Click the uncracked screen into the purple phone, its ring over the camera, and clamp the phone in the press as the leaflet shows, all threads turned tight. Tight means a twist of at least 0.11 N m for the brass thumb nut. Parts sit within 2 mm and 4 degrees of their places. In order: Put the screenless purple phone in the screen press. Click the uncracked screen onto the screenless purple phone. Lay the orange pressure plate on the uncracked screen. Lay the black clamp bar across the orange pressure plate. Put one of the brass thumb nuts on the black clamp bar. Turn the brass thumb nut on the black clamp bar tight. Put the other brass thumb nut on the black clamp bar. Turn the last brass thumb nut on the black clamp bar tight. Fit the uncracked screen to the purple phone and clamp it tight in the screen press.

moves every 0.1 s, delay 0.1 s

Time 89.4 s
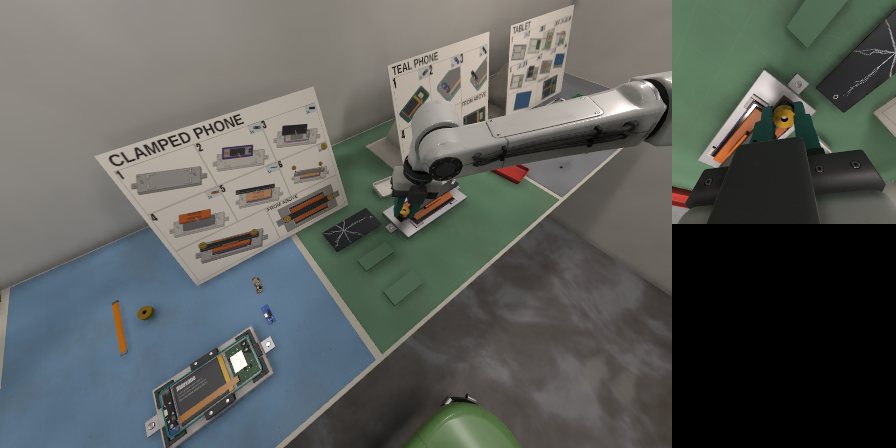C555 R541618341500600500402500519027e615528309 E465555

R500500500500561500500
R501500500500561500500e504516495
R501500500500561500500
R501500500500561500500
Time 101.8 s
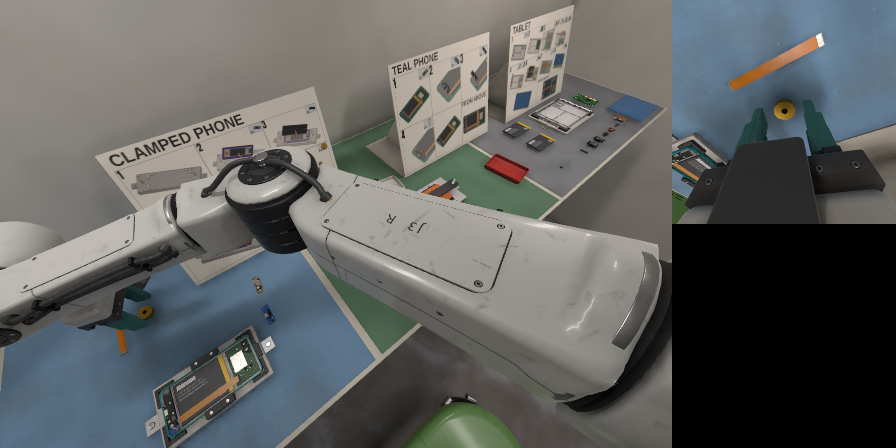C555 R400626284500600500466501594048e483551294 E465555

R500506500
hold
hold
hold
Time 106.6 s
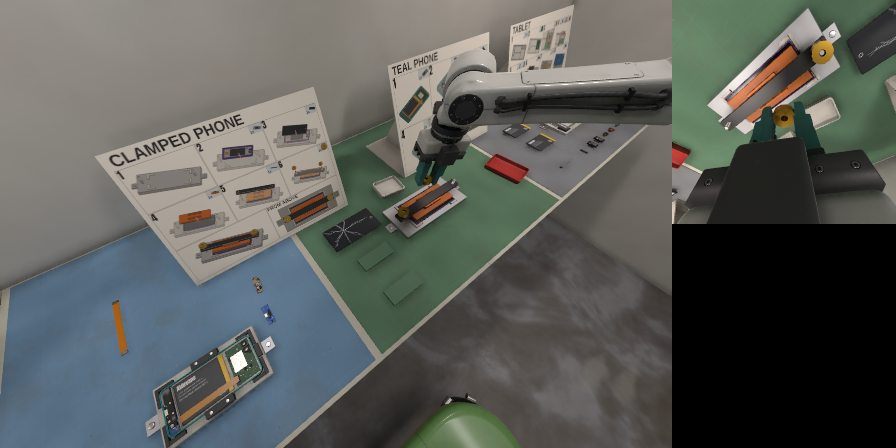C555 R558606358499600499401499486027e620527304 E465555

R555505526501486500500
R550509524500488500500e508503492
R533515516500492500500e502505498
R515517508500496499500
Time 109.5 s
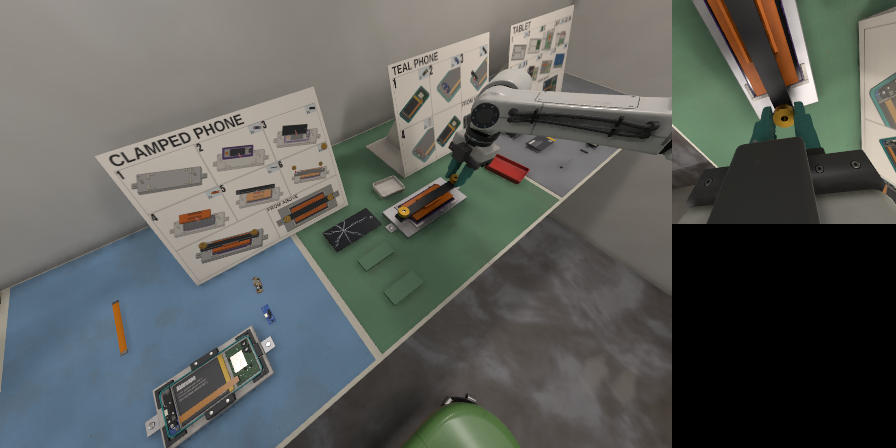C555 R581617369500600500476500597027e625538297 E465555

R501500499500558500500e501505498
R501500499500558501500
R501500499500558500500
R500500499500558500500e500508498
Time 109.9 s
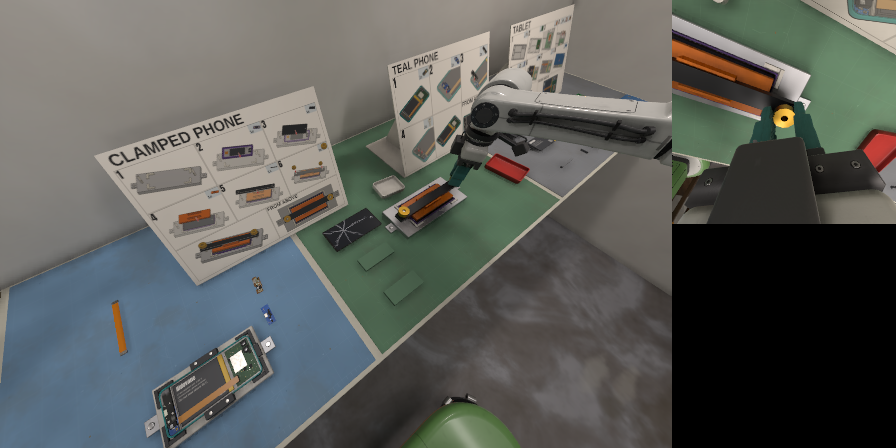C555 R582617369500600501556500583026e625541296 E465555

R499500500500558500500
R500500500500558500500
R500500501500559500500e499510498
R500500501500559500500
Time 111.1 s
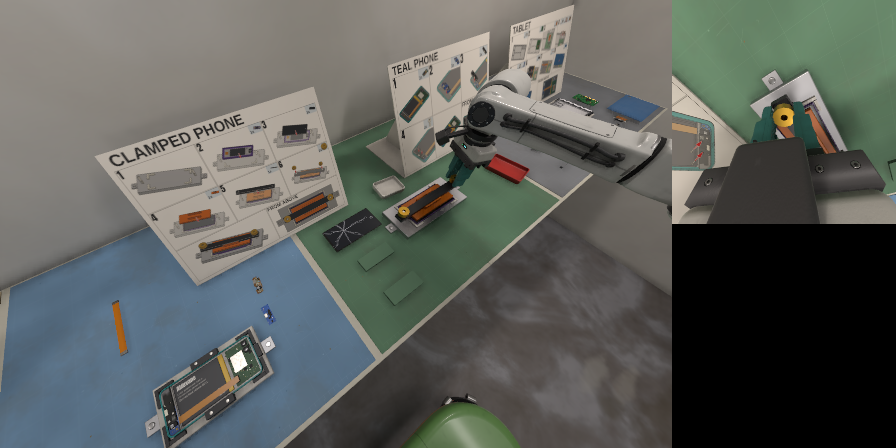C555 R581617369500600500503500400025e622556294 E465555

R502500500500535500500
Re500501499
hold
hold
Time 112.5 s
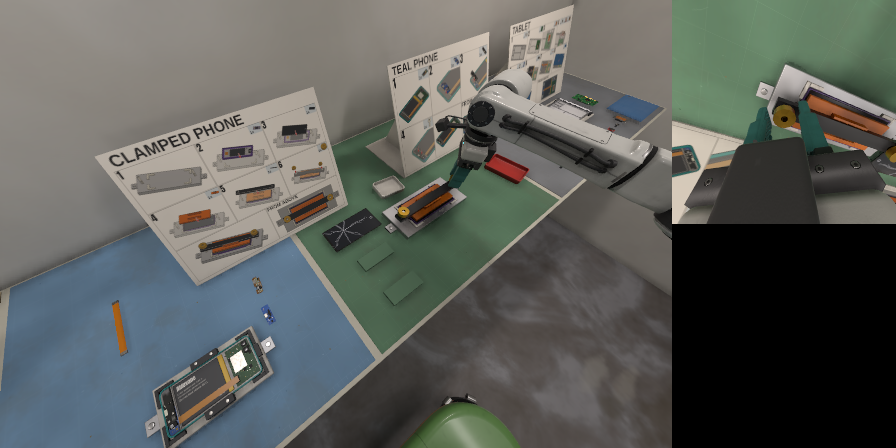C555 R582617369500600500468500405037e622558294 E465555

R500499500500442500500
R500499500500441500500e503484504
R500500500500441500500
R500499500500441500500e503487501
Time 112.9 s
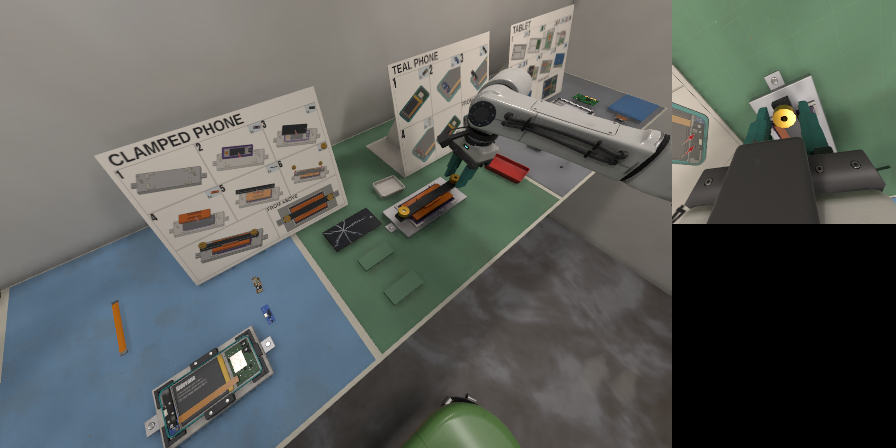C555 R581617369500600500545500411037e623552295 E465555

R500500499500441500500e503487501
R500499500500441500500
R500500500500441500500e502489501
R500500500500440500500
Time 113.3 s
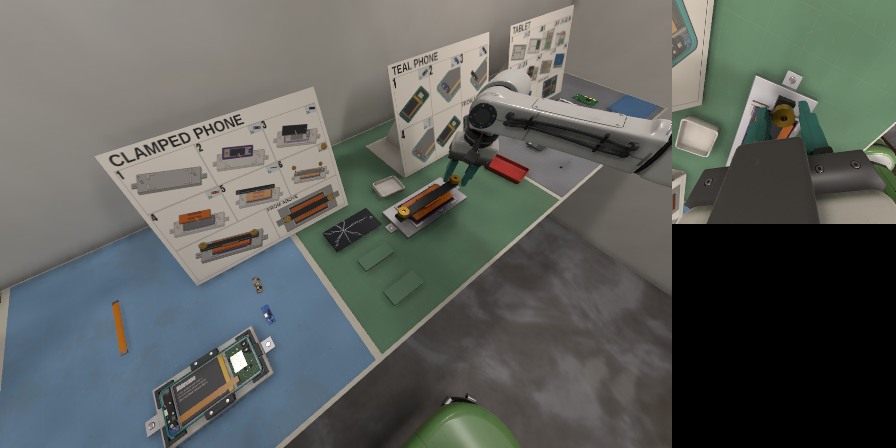C555 R581617369500600500599500486037e624546296 E465555

R500500499500440500500e502488501
R500499500500441500500
R500499500500441500500e500489503
R500499500500441500500
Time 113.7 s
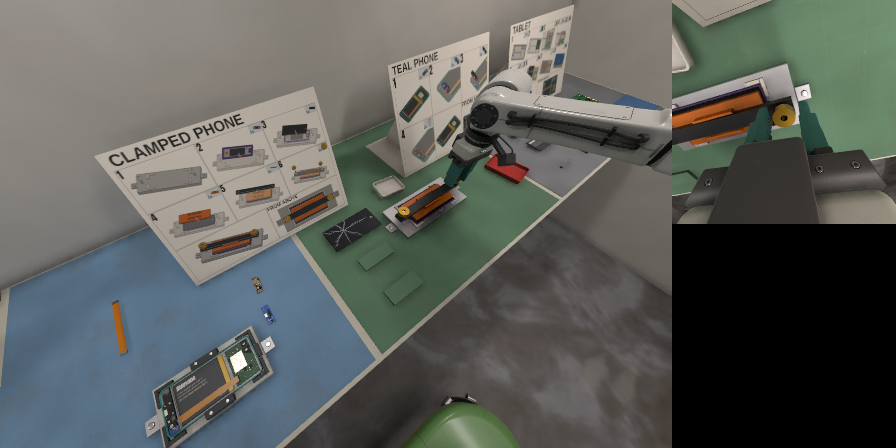C555 R582617369500600500582500557037e625542296 E465555

R500499500500441500500e500490502
R500500500500441500500
R500500500500441500500e499491503
R500500500500440500500
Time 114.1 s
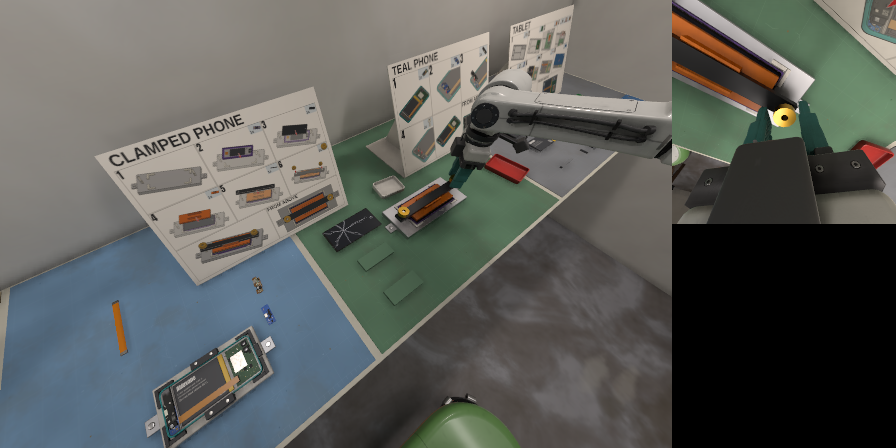C555 R582617369500600500500500600037e625538298 E465555

R500499500500440500500
R500499500500441500500e500491501
R500499500501441500500
R500500500500441500500
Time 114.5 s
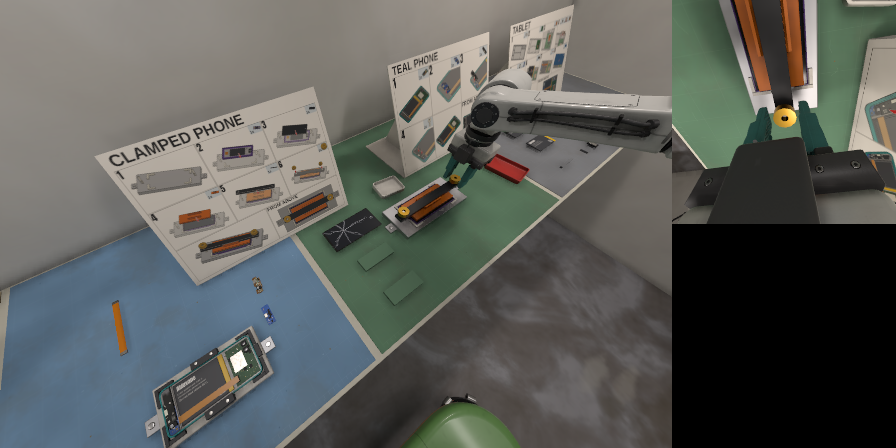C555 R582617369500600500432500573037e624536298 E465555

R500500499500441500500e499494502
R500500500500441500500
R500499500500441500500
R500500500500453500463e500496500
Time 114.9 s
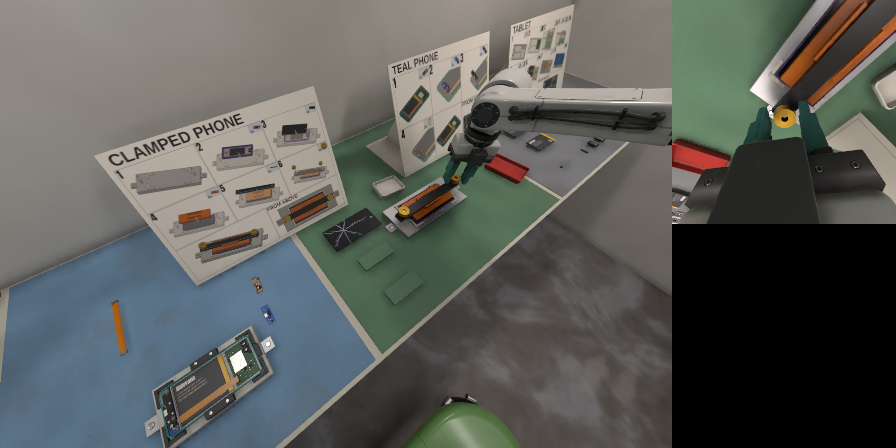C555 R582617369500600500400500497037e624533299 E465555

R500499499500476500500
hold
hold
R500500500
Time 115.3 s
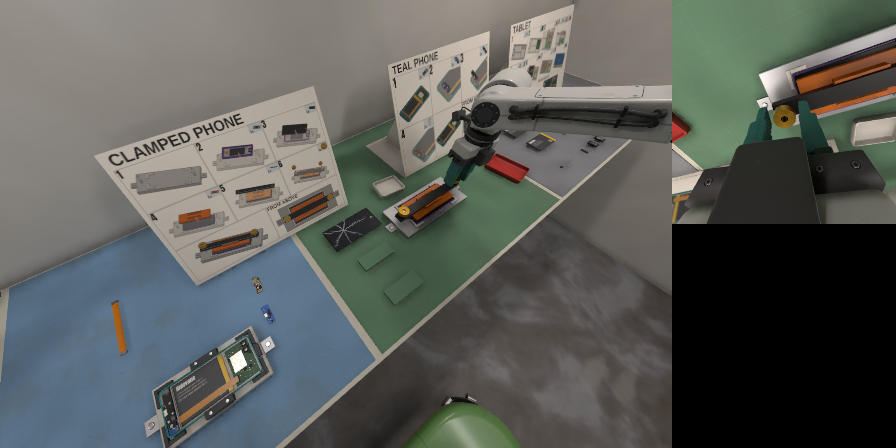C555 R582617369500600500410500456037e624532299 E465555

hold
hold
hold
R500500500500512500500
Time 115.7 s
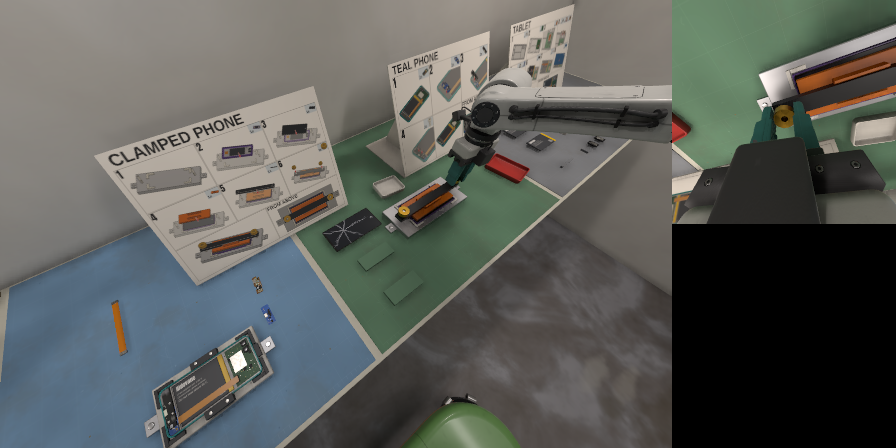C555 R582617369500600500410500456025e624532299 E465555

R500500500500535500500
R500500500500552500500e501505498
R500500500500558500500
R500500500500559500500e501505498
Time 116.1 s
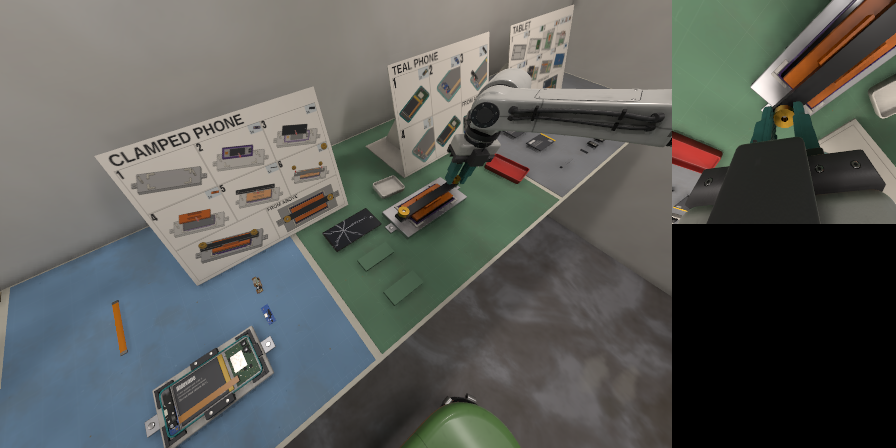C555 R581617369500600500400500507025e624534299 E465555

R500500500500559500500
R500500500500559500500e500504500
R501500500500559500500
R501500500500559500500
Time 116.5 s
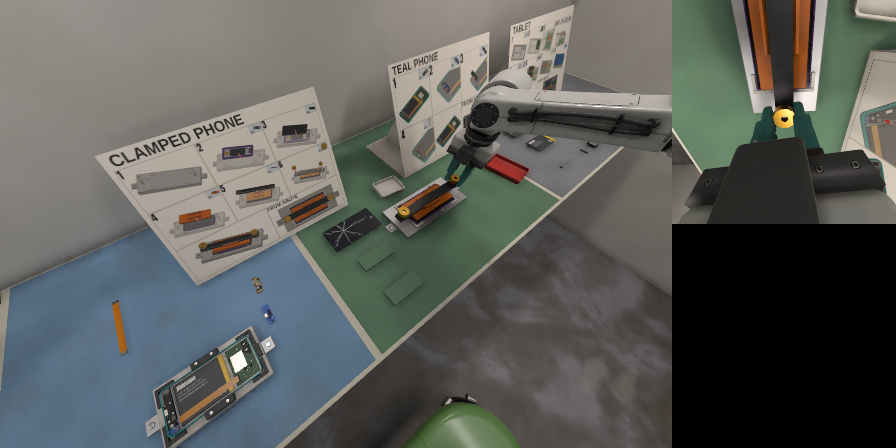C555 R581617369500600500449500586025e625536298 E465555

R501500500500559500500e501505498
R501500500500559500500
R501500500500559500500
R501500500500560500500e500509498
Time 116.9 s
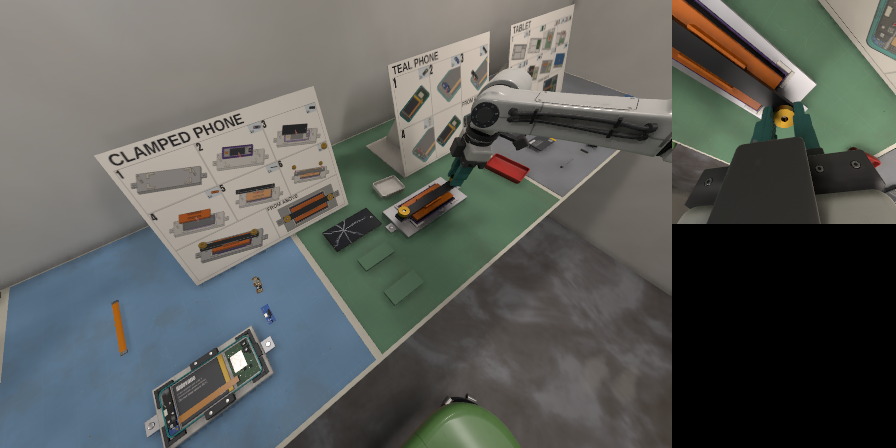C555 R581617370500600500520500598025e625538297 E465555

R501500499500560500500
R501500499500559500500e500508498
R501500499500559500500
R501500499500559500500e500509498
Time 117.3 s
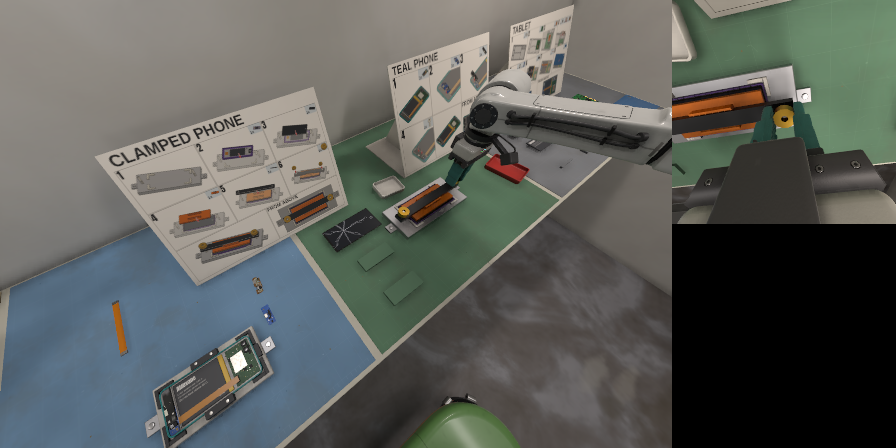C555 R581617370500600501587500549025e625542297 E465555

R501500499500559500500
R501500499500559500500
R501500499500559500500e499511497
R500500499500559500500
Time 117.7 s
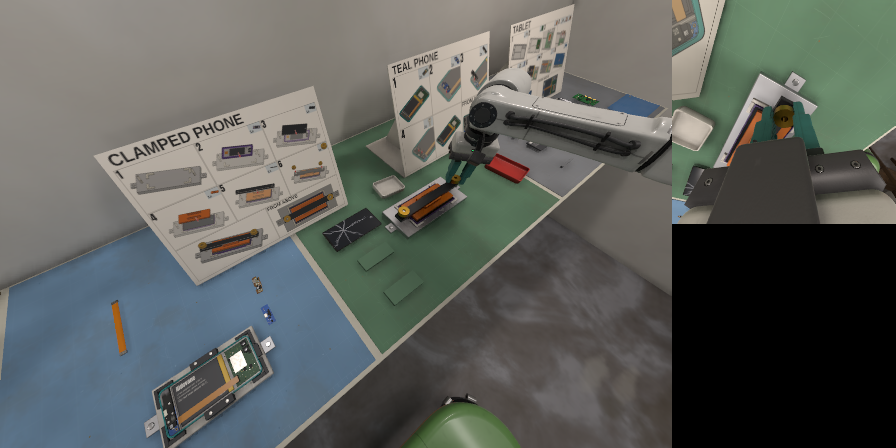C555 R582617370501600500590500457025e624548296 E465555

R500500499500559500500e498511498
R500500499500559501500
R500500499500559501500e498513497
R500500499500559500500
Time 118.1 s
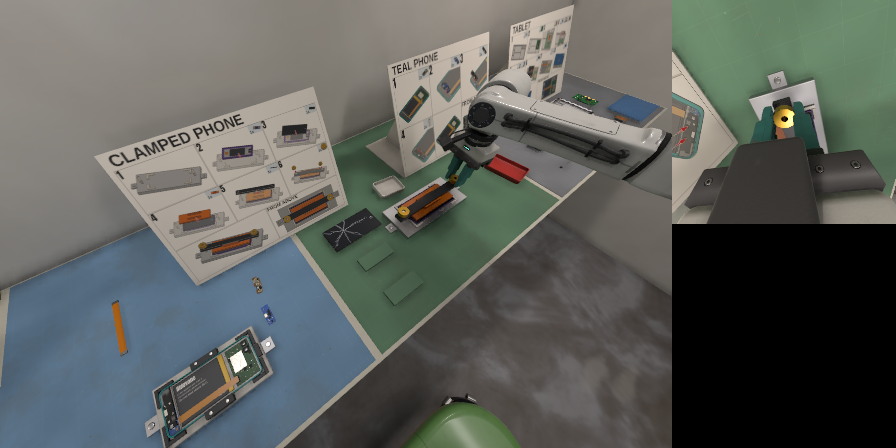C555 R582617370500600500537500407025e623552295 E465555

R500500499500559500500e497513497
R500500499500547500500
R500500500500524500500
hold
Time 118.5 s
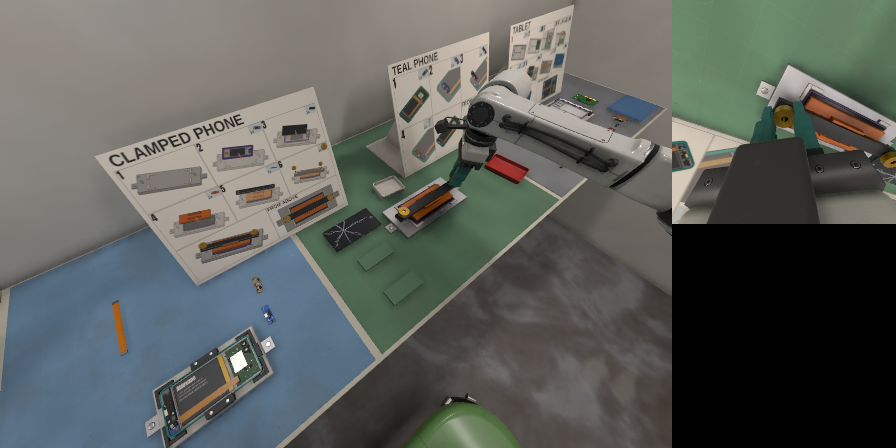C555 R582617369500600499465500406025e622558294 E465555

hold
R500500500500500500512
hold
hold
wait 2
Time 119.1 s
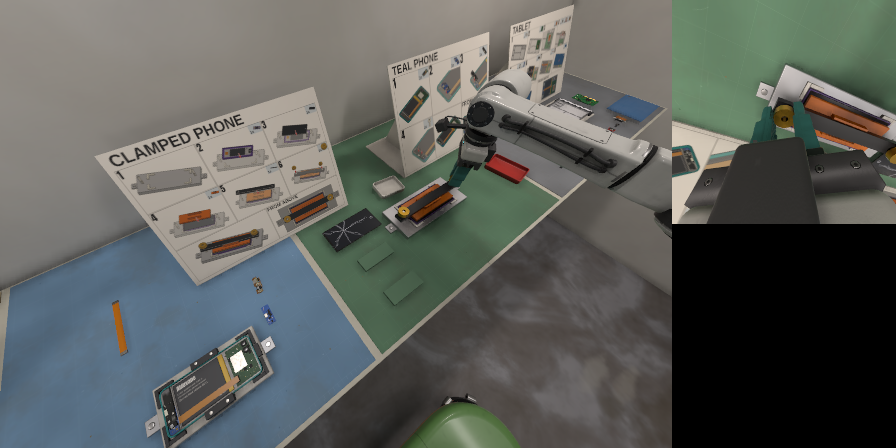C555 R582617369500600499464500407034e622558294 E465555

hold
R500500500500496500500
R500500500500476500500
R500499500500455500500e504487502
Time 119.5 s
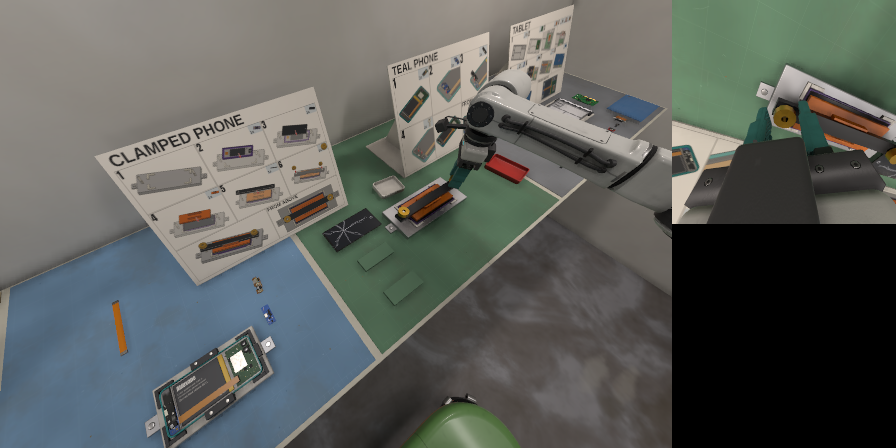C555 R582618369500600499470500405037e622557294 E465555

R500499500500444500500
R500499499500442500500e504484503
R499500499500441500500
R500499500500441500500e503486502
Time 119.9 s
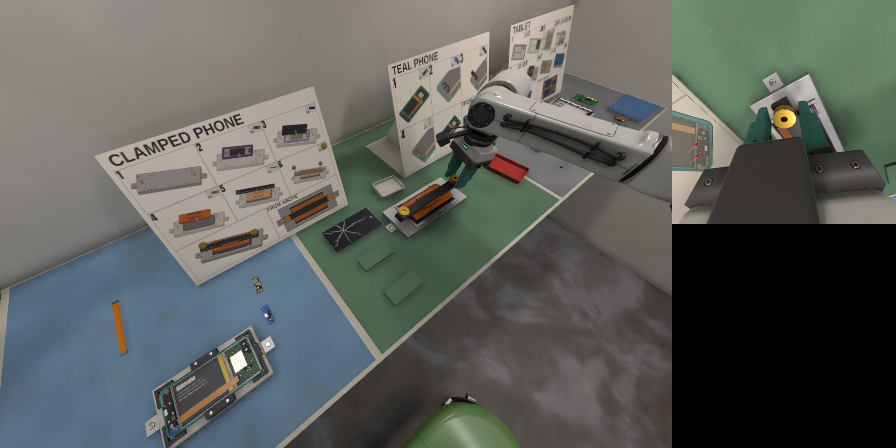C555 R582617369501600500547500412037e624551295 E465555

R500500500500441501500
R500499500500441500500e502487502
R500500500500441500500
R500499500500441500500e501487503
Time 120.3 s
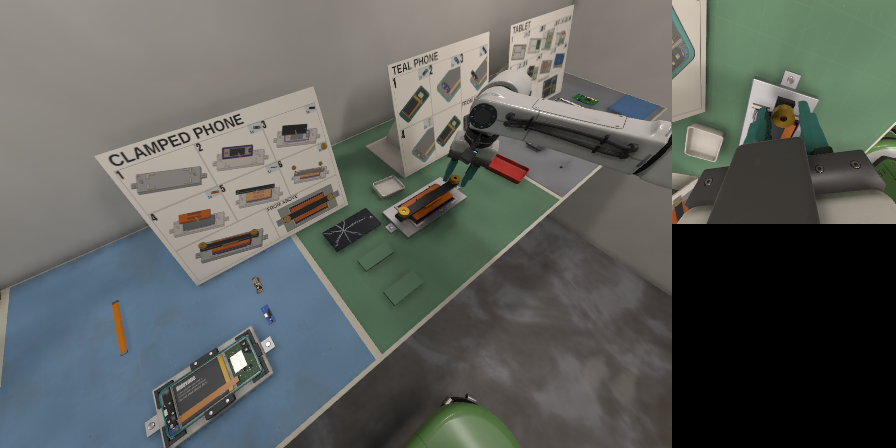C555 R582617369500600500594500467037e624547295 E465555

R500500500500442500500
R500499500500441500500
R500500500500441500500e500489503
R500500500500441500500
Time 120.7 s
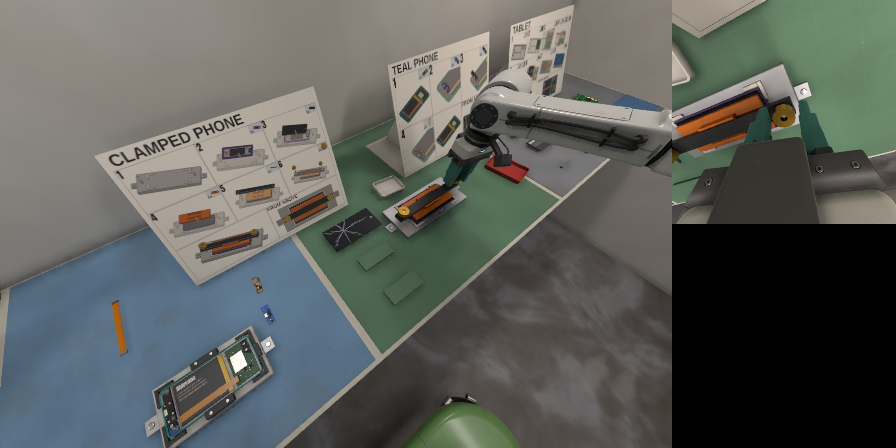C555 R582617369500600500587500549037e625543296 E465555

R500499500500441500500
R500500499500441500500e500490502
R500499500500442500500
R499499500501442500500
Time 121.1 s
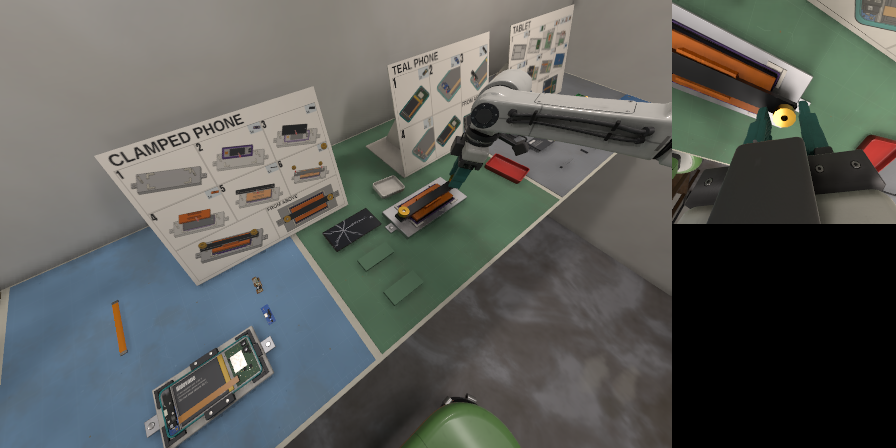C555 R582617369500600500511500599037e625538298 E465555

R499500500501441500500e500493501
R500500500500441500500
R500499500500441500500
R500500499500441500500e499494502
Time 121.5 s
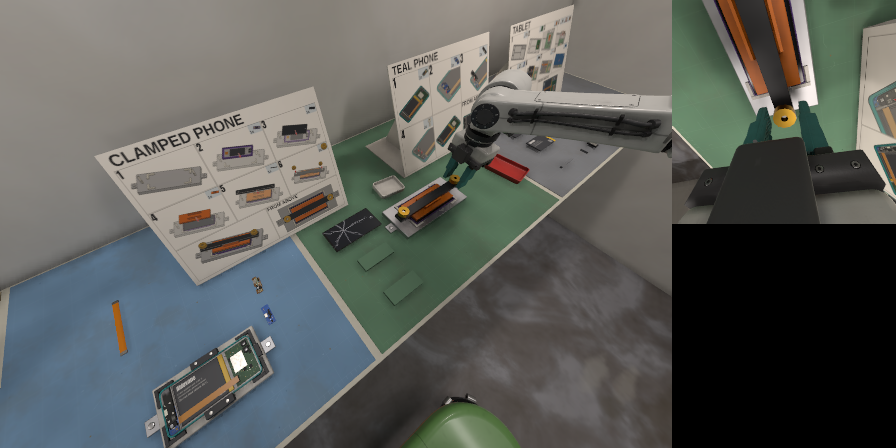C555 R581617370500600500441500581037e624536298 E465555

R501499499500441500500
R500499500500441500500
R500500500501441500500e499495502
R500500500501445500463
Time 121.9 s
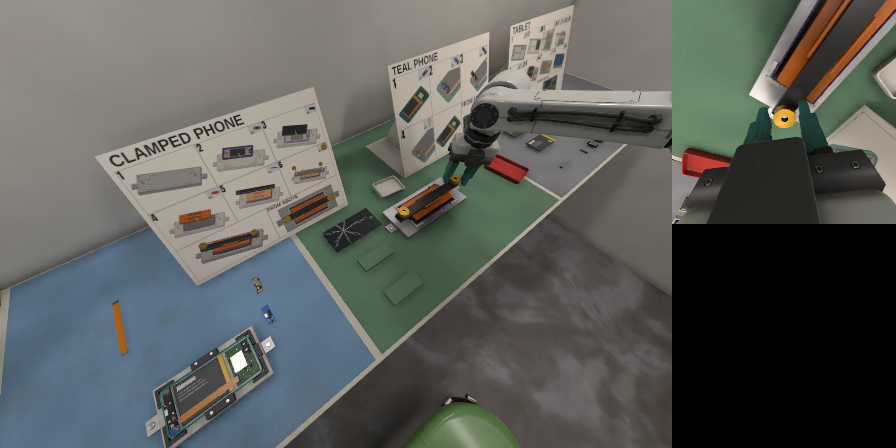C555 R581617369500600499400500498037e624533299 E465555

R501499500500465500500
R500500500
R500500500500498500500
hold
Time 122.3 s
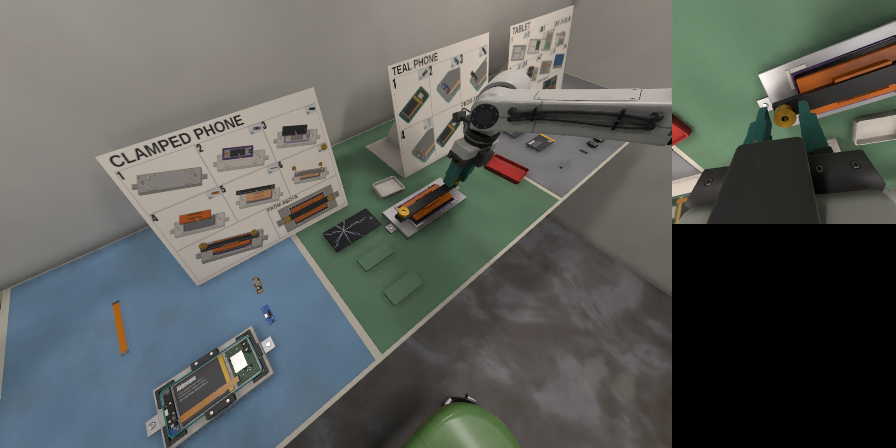C555 R582618369500600500409500458033e624533299 E465555

hold
hold
hold
R500500500500504500500
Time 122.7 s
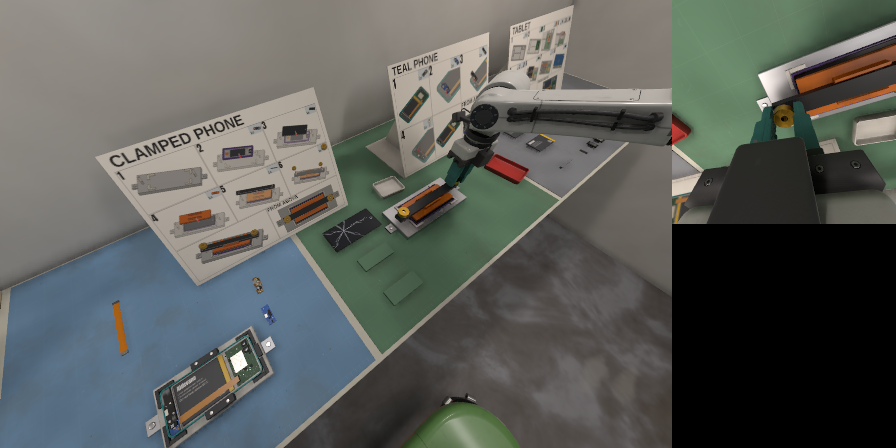C555 R582618369500600500410500457025e624533299 E465555

R500500500500523500500e500501500
R500500500500545500500
R500500500500556500500e500503500
R500500500500558500500
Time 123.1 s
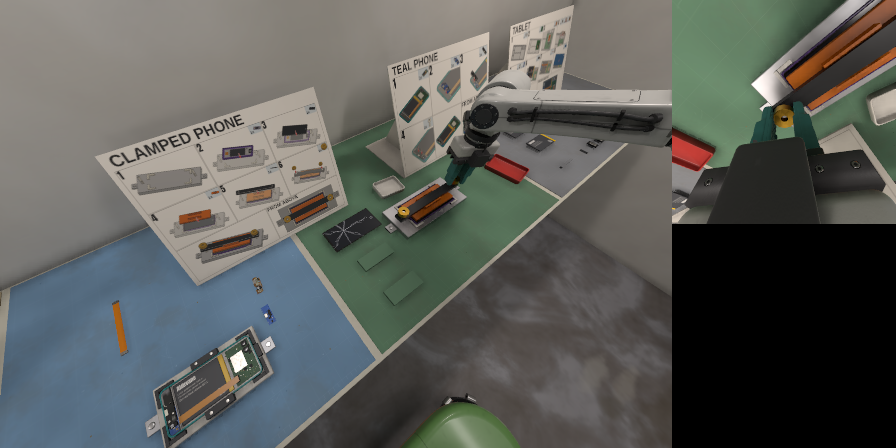C555 R581618369500600500400500499025e624534299 E465555

R500500500500559500500
R500500500500559500500e501506498
R500500500500559500500
R500500500500559500500e501505498
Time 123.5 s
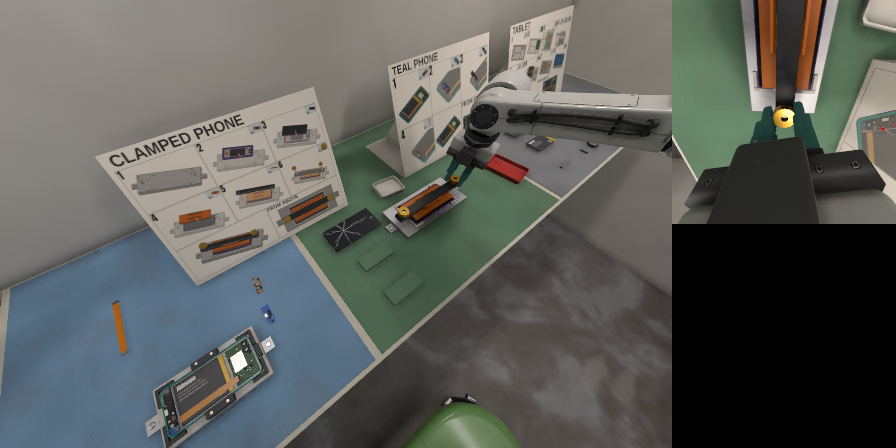C555 R581618369500600500433500574025e624536298 E465555

R500500500500558500500
R501500500500558500500e501505498
R501500500500559500500
R501500500500559500500
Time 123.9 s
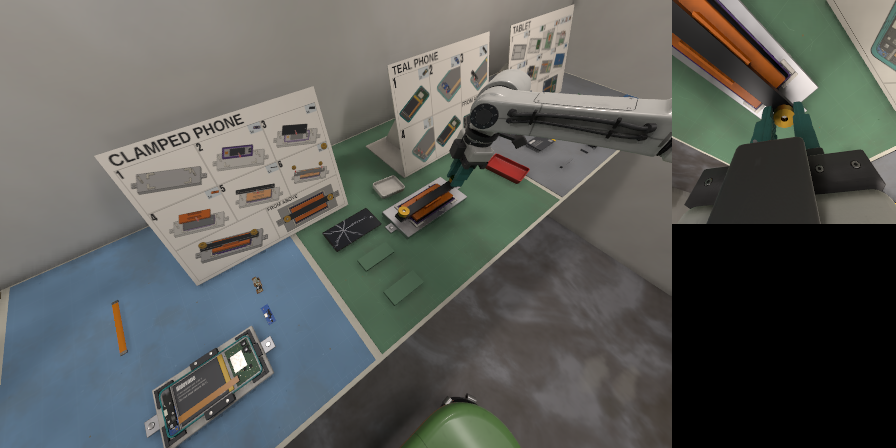C555 R581617369500600500510500599025e625538298 E465555

R500500500500559500500e500508498
R500500499500559500500
R501500499500558500500
R501500499500558500500e500508498
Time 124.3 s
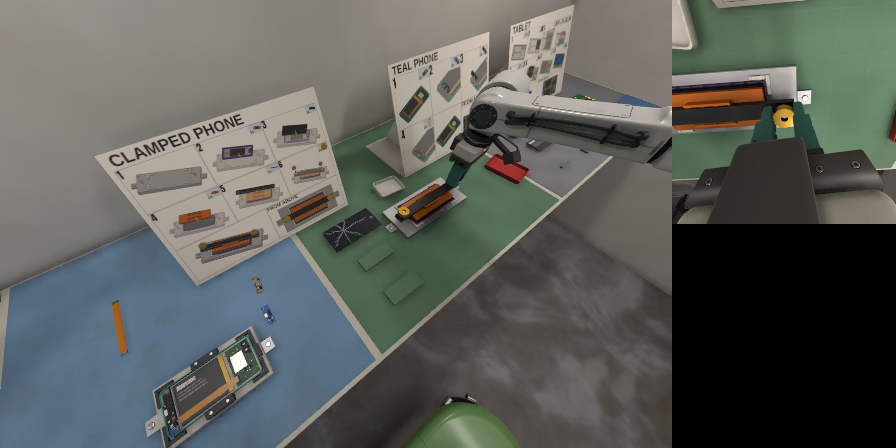C555 R581617369500600500582500558025e625542297 E465555

R501500499500559500500
R501500499500559500500
R500500499500559500500e499511498
R500500499500559500500
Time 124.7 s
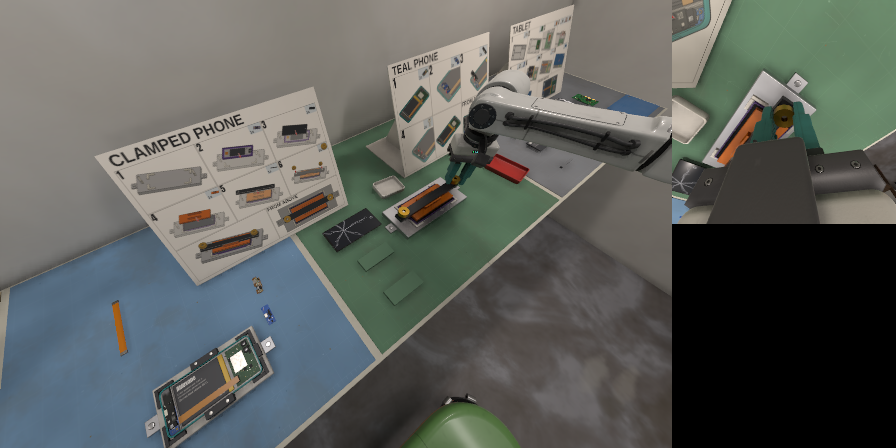C555 R581617369500600500594500467025e624547296 E465555

R500500499500559500500e499511497
R501500499500558500500
R500500499500558500500e498512497
R500500499500559500500
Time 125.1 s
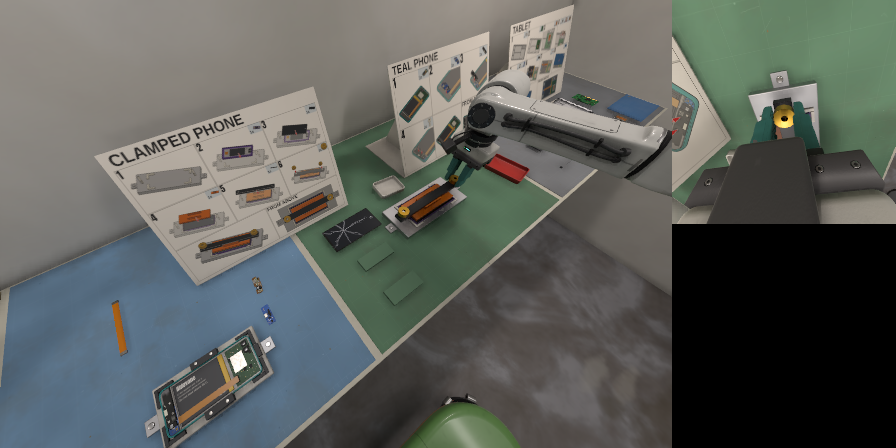C555 R582618369500600500548500412025e624551295 E465555

R500500499500559500500e497514497
R500500500500555500500
R500500500500535500500
R500500500500514500500
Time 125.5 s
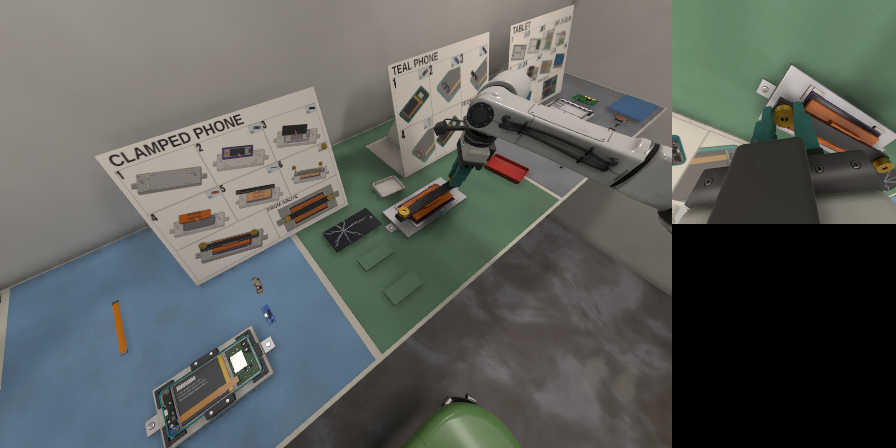C555 R582618369500600499471500404025e622557294 E465555

hold
hold
R500500500500499500512
hold
R500500500500500500500
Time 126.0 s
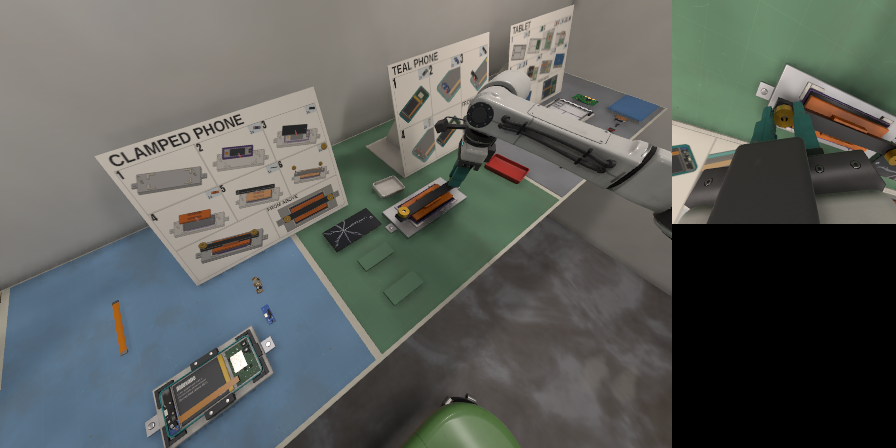C555 R581618369500600499466500406025e622558294 E465555

hold
hold
hold
R500499499500496500500e502495500
